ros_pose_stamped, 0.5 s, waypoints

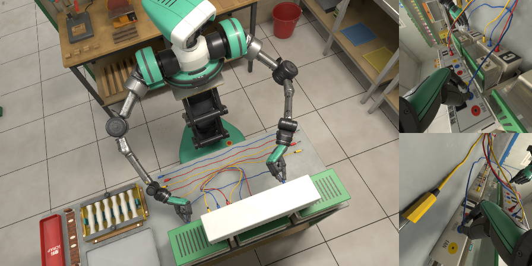R 647 -288 51, 91 -2 -41, 0 100 -7, 0, tips 16 38 125, 16 55 127, 6 44 66, -10 42 59, -21 41 53. L 667 160 241, 91 4 -41, -1 100 6, 0, tips 14 -40 125, 16 -57 126, 6 -44 67, -10 -42 59, -22 -41 54. Base. Camera 926 -149 1370, -46 4 -88, 33 94 -12
right_pose: {position: {x: 0.6472, y: -0.2882, z: 0.0513}, orientation: {x: -0.020, y: 0.839, z: -0.027, w: 0.543}}
right_gripper: {position: 0.0000}
right_thumb: {thumb_x: 0.0156, thumb_y: 0.0380, thumb_z: 0.1250}
right_index: {index_x: 0.0160, index_y: 0.0552, index_z: 0.1266}
right_middle: {middle_x: 0.0062, middle_y: 0.0439, middle_z: 0.0663}
right_ring: {ring_x: -0.0100, ring_y: 0.0417, ring_z: 0.0589}
right_little: {little_x: -0.0212, little_y: 0.0406, little_z: 0.0534}
left_pose: {position: {x: 0.6665, y: 0.1601, z: 0.2407}, orientation: {x: 0.012, y: 0.839, z: 0.031, w: 0.543}}
left_gripper: {position: 0.0000}
left_thumb: {thumb_x: 0.0145, thumb_y: -0.0396, thumb_z: 0.1248}
left_index: {index_x: 0.0158, index_y: -0.0565, index_z: 0.1263}
left_middle: {middle_x: 0.0061, middle_y: -0.0443, middle_z: 0.0666}
left_ring: {ring_x: -0.0101, ring_y: -0.0416, ring_z: 0.0592}
left_little: {little_x: -0.0218, little_y: -0.0408, little_z: 0.0536}
base: {forward: 0.0000, left: 0.0000, turn_left: 0.000}

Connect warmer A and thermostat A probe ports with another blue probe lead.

right_pose: {position: {x: 0.6455, y: -0.2893, z: 0.0508}, orientation: {x: -0.019, y: 0.838, z: -0.028, w: 0.544}}
right_gripper: {position: 0.0062}
right_thumb: {thumb_x: 0.0151, thumb_y: 0.0307, thumb_z: 0.1248}
right_index: {index_x: 0.0149, index_y: 0.0628, index_z: 0.1257}
right_middle: {middle_x: 0.0062, middle_y: 0.0435, middle_z: 0.0734}
right_ring: {ring_x: -0.0099, ring_y: 0.0420, ring_z: 0.0628}
right_little: {little_x: -0.0212, little_y: 0.0395, little_z: 0.0581}
left_pose: {position: {x: 0.6641, y: 0.1620, z: 0.2400}, orientation: {x: 0.011, y: 0.839, z: 0.032, w: 0.544}}
left_gripper: {position: 0.0062}
left_thumb: {thumb_x: 0.0150, thumb_y: -0.0307, thumb_z: 0.1247}
left_index: {index_x: 0.0148, index_y: -0.0628, index_z: 0.1254}
left_middle: {middle_x: 0.0061, middle_y: -0.0440, middle_z: 0.0704}
left_ring: {ring_x: -0.0102, ring_y: -0.0394, ring_z: 0.0633}
left_little: {little_x: -0.0213, little_y: -0.0399, little_z: 0.0572}
